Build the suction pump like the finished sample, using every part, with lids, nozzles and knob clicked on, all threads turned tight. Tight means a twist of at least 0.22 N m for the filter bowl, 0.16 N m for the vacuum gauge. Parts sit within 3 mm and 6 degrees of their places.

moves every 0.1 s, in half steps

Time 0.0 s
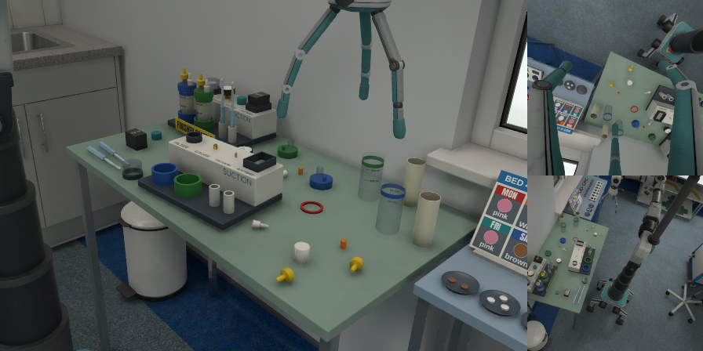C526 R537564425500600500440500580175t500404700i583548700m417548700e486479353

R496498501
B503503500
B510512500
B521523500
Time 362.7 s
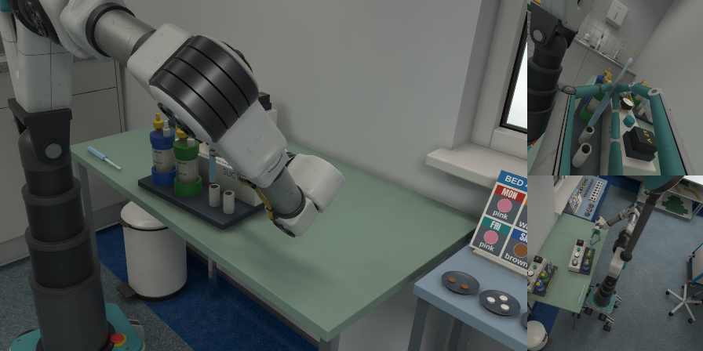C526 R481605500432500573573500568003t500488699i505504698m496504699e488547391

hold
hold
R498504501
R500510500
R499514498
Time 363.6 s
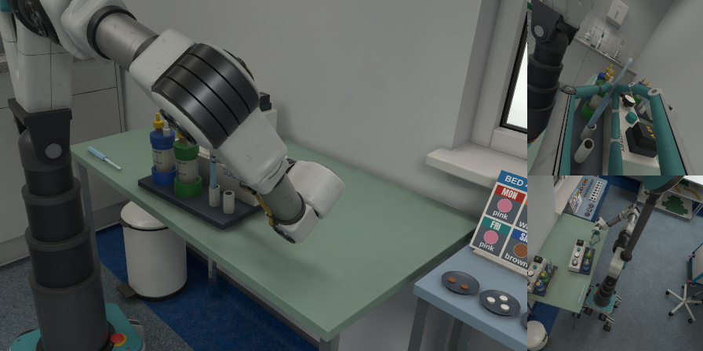C526 R481608500432500573573500568003t500488699i505504698m496504699e488549392

R497508500
hold
hold
hold
R498498501i488492494m510490494
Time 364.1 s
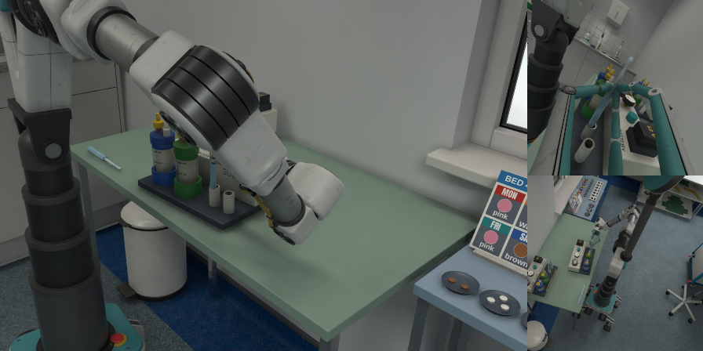C526 R481609500432500573573500568003t500487699i506504699m497504699e488550392

R498492501
R498488501
R497484500
hold
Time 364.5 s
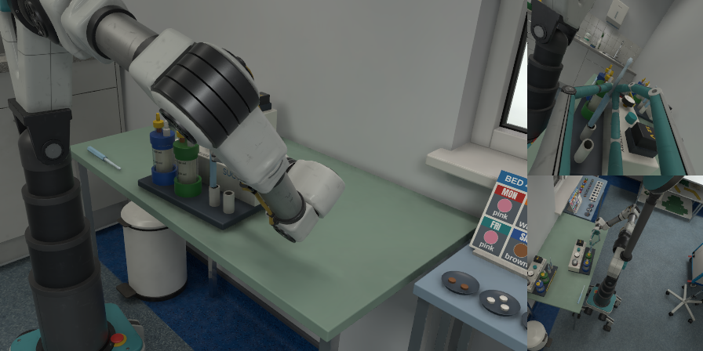C526 R481607500432500573573500568003t500487699i505503698m496504699e488549392

R496488501
hold
hold
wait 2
R497504500
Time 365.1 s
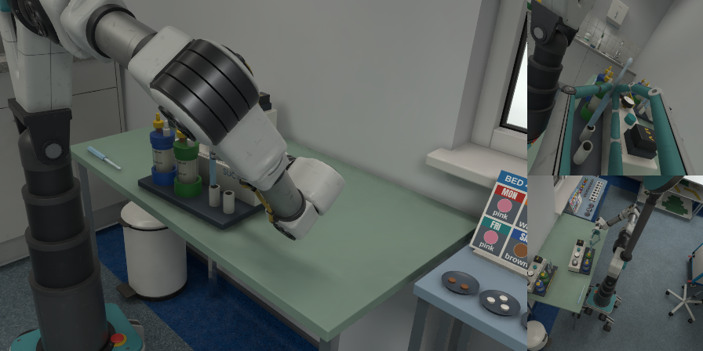C526 R481606500432500573573500568003t500487699i505503698m496504699e488548392

R497508500
R497510500
R497510500i489493496m511489494
R498510501
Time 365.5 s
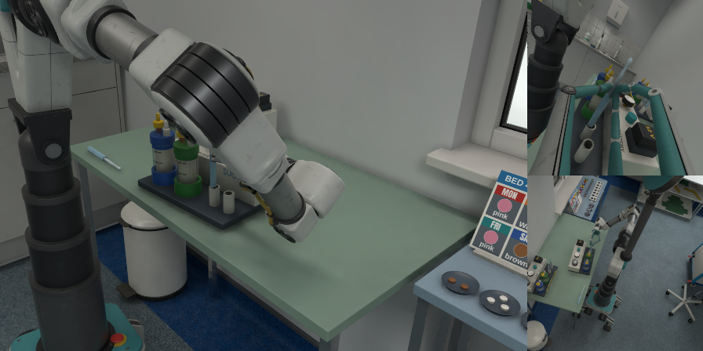C526 R481608500432500573573500568003t500487699i505503698m496504699e488549392

R498508501
R498506501
R497506500
Ri488493495m512492494
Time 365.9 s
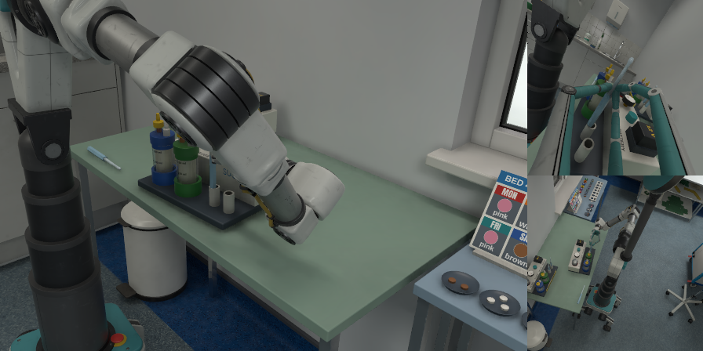C526 R481609500432500573573500568003t500487699i506504699m497504699e488550393

hold
R497504500
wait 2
R497498500
R497492500
R497488500
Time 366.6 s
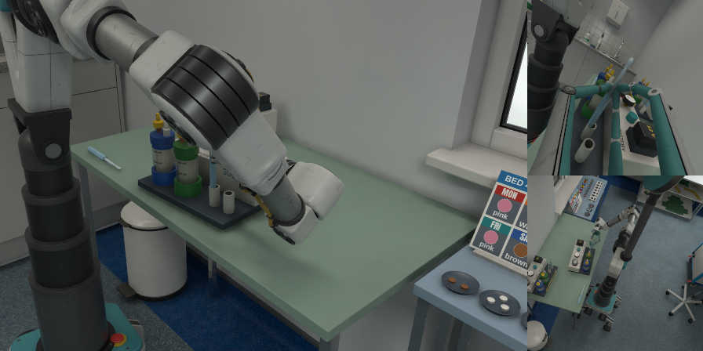C526 R481608500432500573573500568003t500488699i505504699m497504699e488549392

R497484500
hold
R498488501
hold
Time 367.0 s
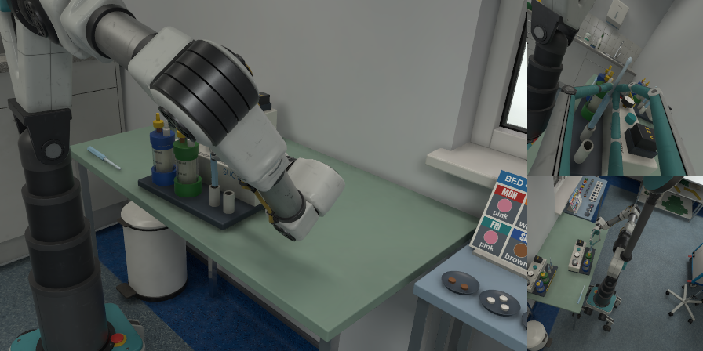C526 R481607500432500573573500568003t500488699i505504699m496504699e488548392

hold
hold
R496498501
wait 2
R496504501502500503500
R494508502502500506500
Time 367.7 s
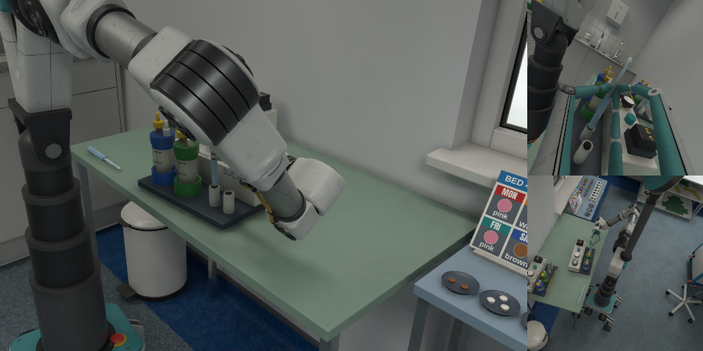C526 R481607500432500573573500568003t500488699i505504699m496504699e488548392

R494512502502500506500
R496512501
R496510501
R496510501
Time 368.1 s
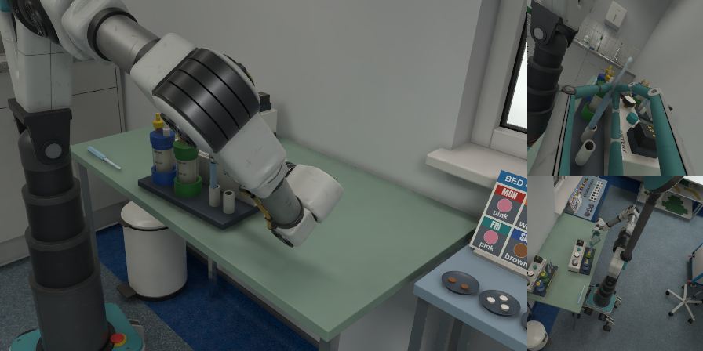C526 R481608500432497573573501568003t500488699i505504699m497504699e488551393

hold
hold
hold
R497498500
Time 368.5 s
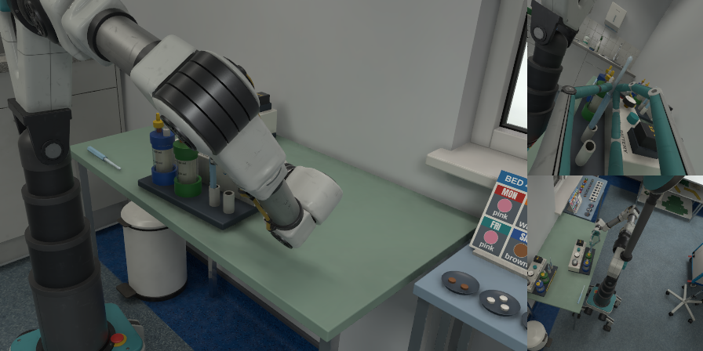C526 R481609500432497573573501568003t500488699i506504699m497504699e488551393

R497494500
R497488500
R498486501
R498486501
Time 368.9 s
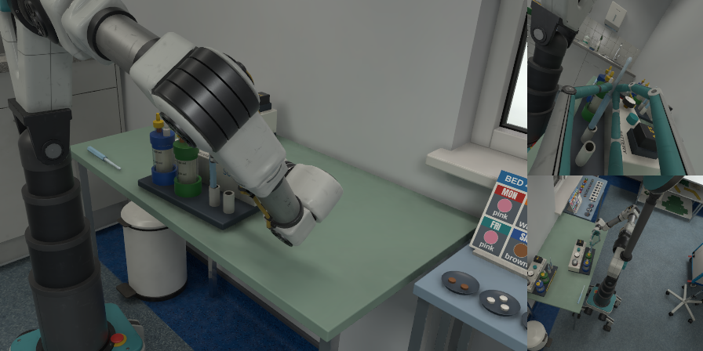C526 R481608500432498573573502568003t500488699i505504699m497504699e488550392

R498488501
hold
hold
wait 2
R497504500502500503500
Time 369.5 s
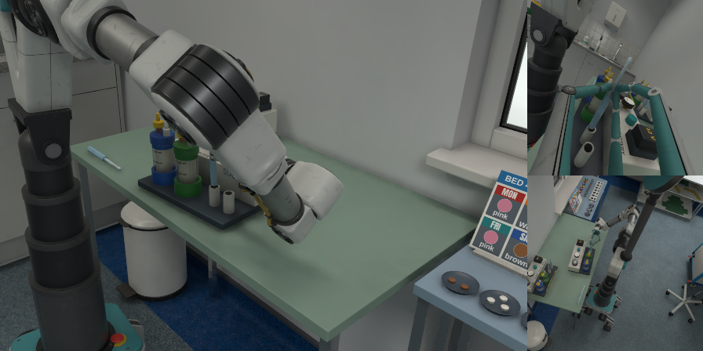C526 R481607500432498573573502568003t500488699i505504699m497504699e488549392

R499508498503500505500
R500512500
R500512500
R498510501
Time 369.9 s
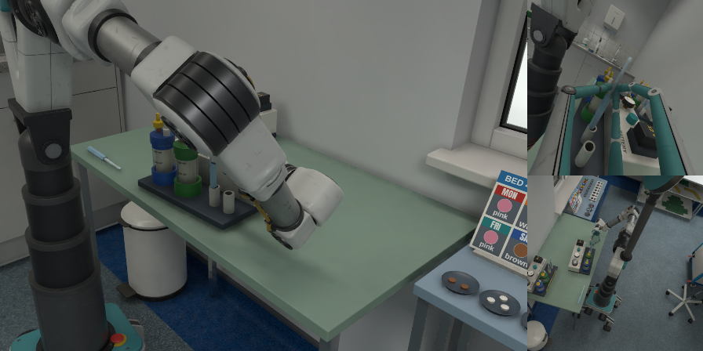C526 R481608500432495573573502568003t500488699i505504699m497504699e488552393

R497508500
hold
hold
hold
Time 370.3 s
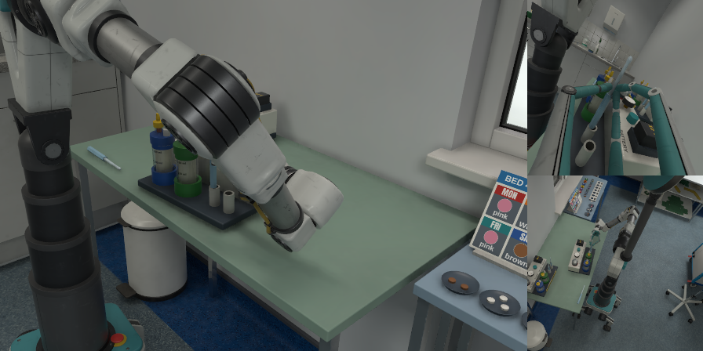C526 R481609500432494573573502568003t500488699i506504699m497504699e488553393

R497498500
R497494500
R498488501
R498486501
R498486501
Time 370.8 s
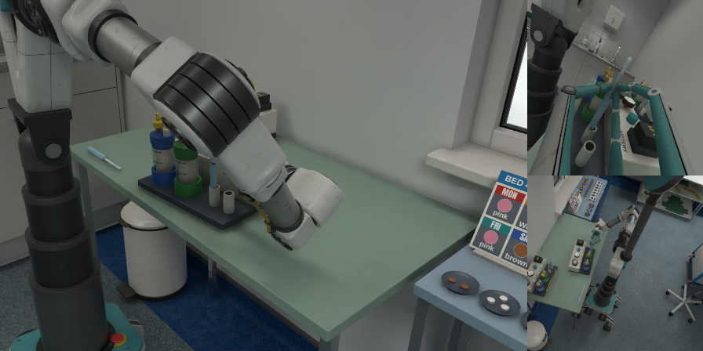C526 R481608500432495573573502568003t500488699i505504699m497504699e488552393

R496488501
hold
hold
hold
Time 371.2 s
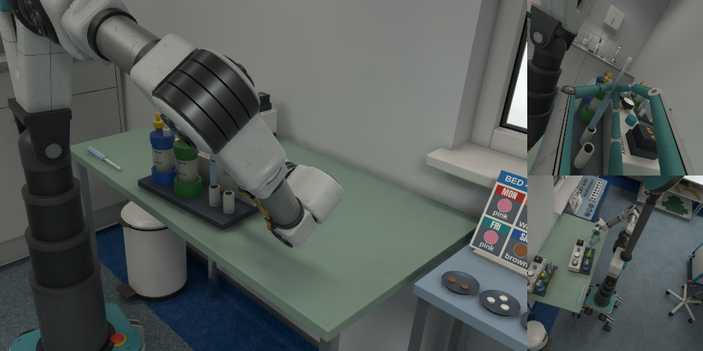C526 R481607500432495573573502568003t500488699i505504699m497504699e488551393

hold
R497502502498500501500
R497508502
R497510502
R497510502
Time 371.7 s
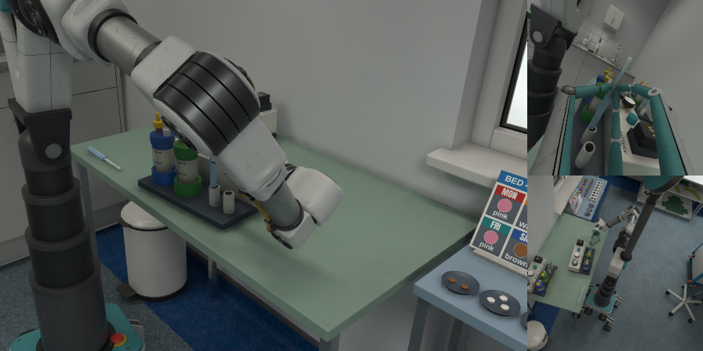C526 R481608500432495573573503568003t500488699i505504699m497504699e488552393

R497510502
R497508502
hold
hold
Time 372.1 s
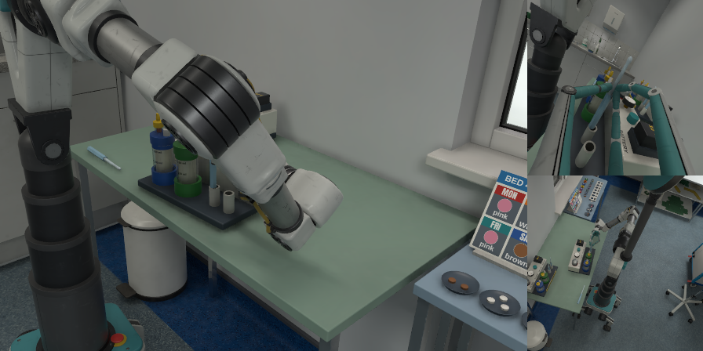C526 R481609500432495573573503568003t500488699i506504699m497504699e488553393

R497504500
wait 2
R497498500
R497494500
R497488500
R497486500
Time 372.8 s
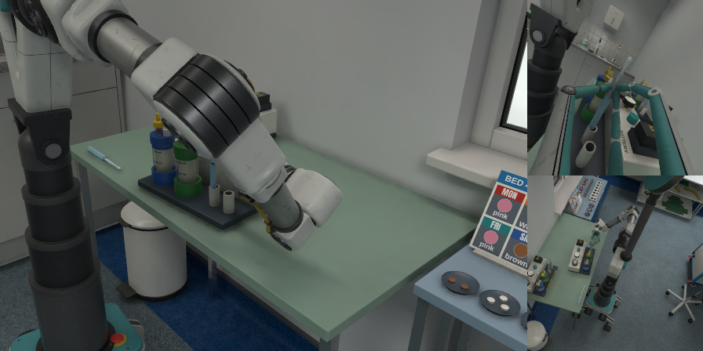C526 R481608500432495573573503568003t500488699i505504699m497504699e488552393

R498486501
R498488501
hold
hold
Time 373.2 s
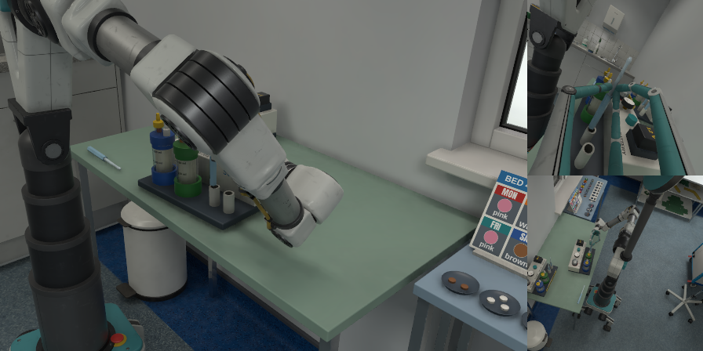C526 R481607500432495573573503568003t500488699i505504699m497504699e488551393

hold
hold
R496502498
R495508496
R495510496
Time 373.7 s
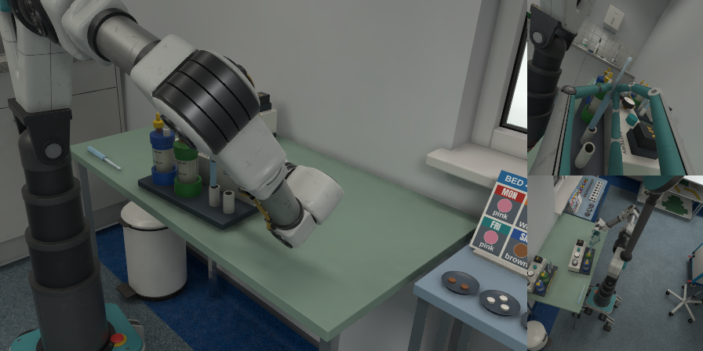C526 R481607500432495573573503568003t500488699i505504699m497504699e488551393

R496510498
R496508501
R496508501
hold
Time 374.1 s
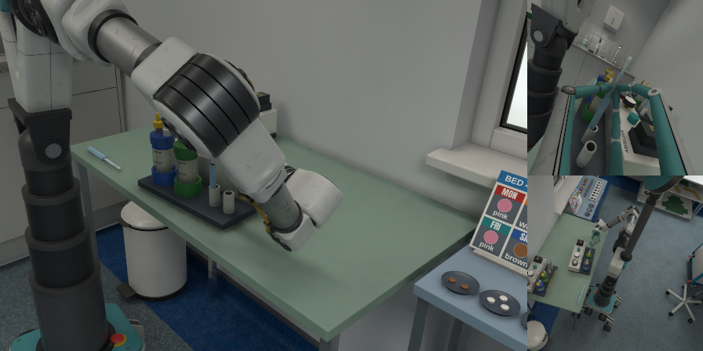C526 R481609500432495573573503568003t500488699i506504699m497504699e488552393

R497506500
hold
hold
R498498501
R498492501
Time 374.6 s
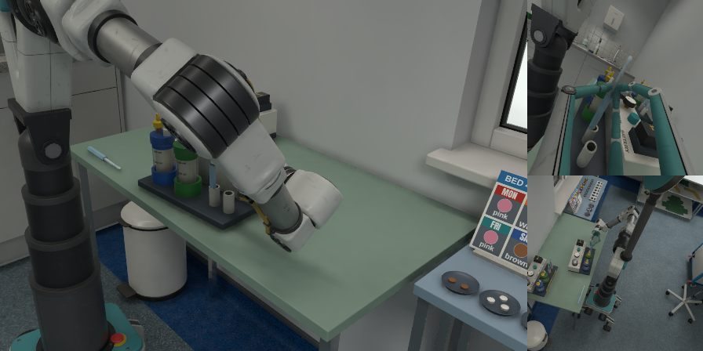C526 R481609500432494573573503568003t500488699i506504699m498504699e488552393

R498488501
R497484500
hold
R497488500
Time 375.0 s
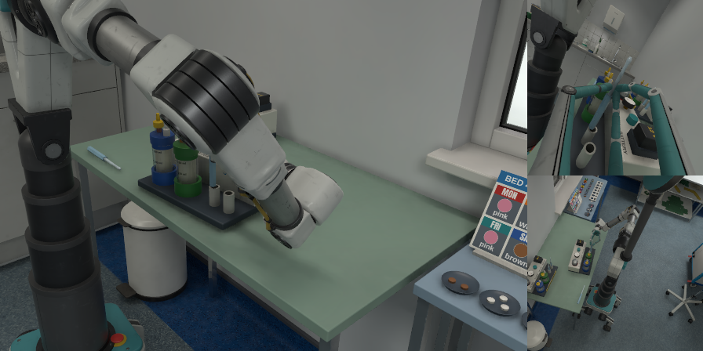C526 R481607500432495573573503568003t500488699i505504699m497504699e488551393

hold
hold
hold
R501502504
R503506508503500500500
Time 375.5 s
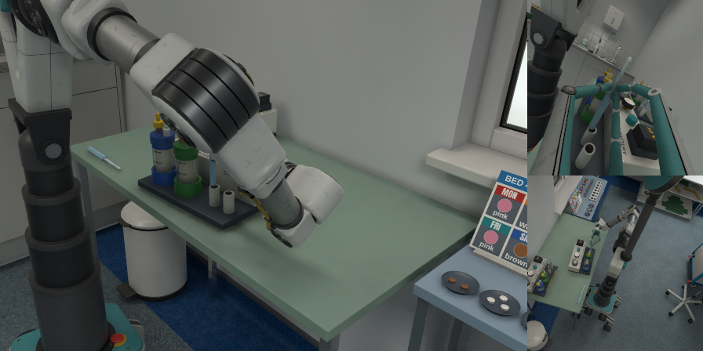C526 R481607500432495573573503568003t500488699i505504699m497504699e488551393

R503510508
R501510504e506512508
R498510501
R497510502
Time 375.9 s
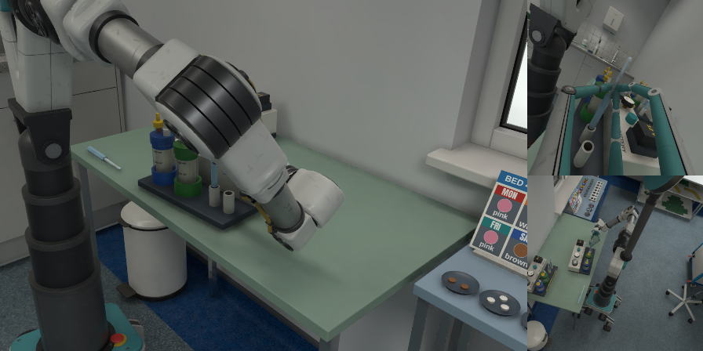C526 R482608500432494573573503568003t500488699i505504699m497504699e489553394

hold
hold
hold
hold
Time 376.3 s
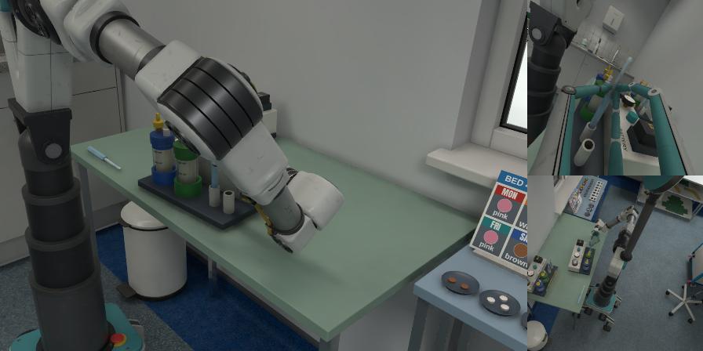C526 R482610501432494573573502568003t500488699i505504699m497504699e489553394

R497514500
R497530500
R497544500
R497546500
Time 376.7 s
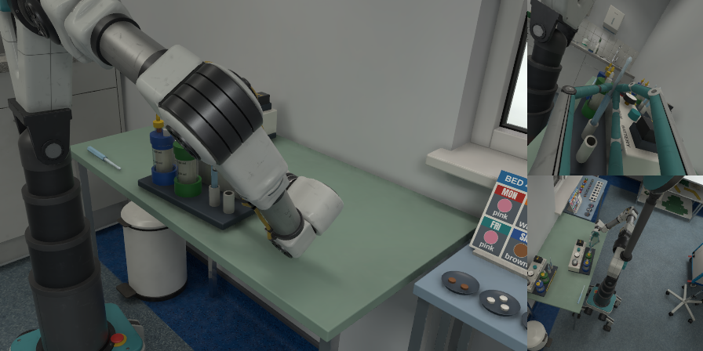C526 R482613501432494573573503568003t500488699i505504699m497504699e489556395

R496540501
R497532500
R496520501
hold
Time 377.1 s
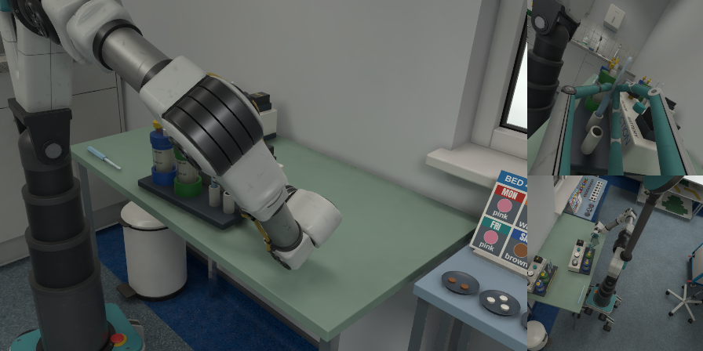C526 R482619501432494573573502568003t500488699i505504699m497504699e490560397

hold
hold
hold
Rt500506498i494496497m506495497
